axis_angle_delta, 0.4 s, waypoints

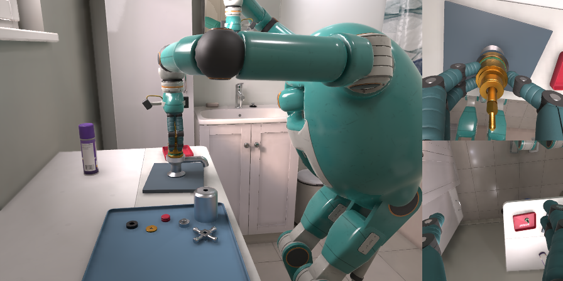R 276 -343 329, 0 0 -100, 0 100 0, 126, tips 0 -75 146, 12 74 147, -12 74 147. L 494 24 108, 0 0 -100, 12 -99 0, 31, tips 0 25 145, 12 -23 146, -12 -24 146. Base. Camera 468 931 374, -8 -96 -28, -100 9 0

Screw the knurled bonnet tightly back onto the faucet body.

right position: -0.1 0.0 0.0
left position: -0.3 -0.1 0.1; rotation: 0.00 0.00 -1.00 51.6; gripper: 1.7; thumb: 0.0 -3.2 -1.5; index: 0.0 2.2 -0.8; middle: 0.0 2.5 -0.9
base: 0.0 0.0 0.0
